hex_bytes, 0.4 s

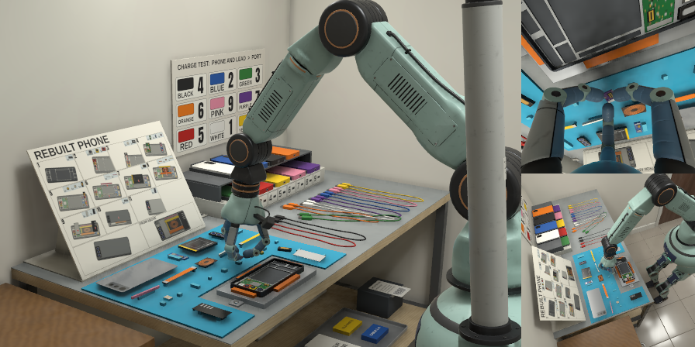R -40 589 1460, -8 100 4, -99 -8 -12, 16, tips 0 -15 133, 14 8 133, -14 8 133. Base. Camera 614, 0 26 96, 100 -1 0

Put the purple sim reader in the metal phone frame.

8DE4F67607F95909C9FF2800800800800800800800800800800800800
